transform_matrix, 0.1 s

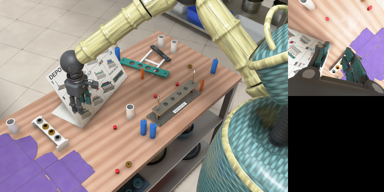R 750 103 210, 0 -1 -100, -34 94 -1, 48. Base. Camera 20 527 1106, 46 -52 -72, -73 -68 2
matrix: -0.940 -0.342 -0.001 0.750 -0.342 0.940 -0.006 0.103 0.003 -0.005 -1.000 0.210; gripper: 0.048
base: 0.000 0.000 0.000

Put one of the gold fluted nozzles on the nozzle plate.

matrix: -0.976 -0.217 0.007 0.781 -0.217 0.976 -0.003 0.144 -0.006 -0.005 -1.000 0.202
